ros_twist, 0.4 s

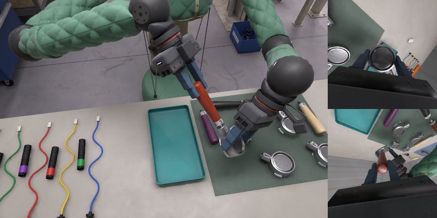R 815 -244 1103, 62 36 -69, -56 82 -8, 29. L 932 -174 987, 21 -51 -84, 16 -83 54, 69. Camera 1113 -421 1506, -55 16 -82, 31 95 -2

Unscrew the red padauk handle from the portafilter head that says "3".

right_twist: {linear: {x: 0.000, y: 0.001, z: 0.000}, angular: {x: -0.01, y: -0.01, z: 0.00}}
right_gripper: {position: 0.042}
left_twist: {linear: {x: 0.000, y: 0.000, z: 0.000}, angular: {x: 0.00, y: 0.00, z: 0.00}}
left_gripper: {position: 0.059}
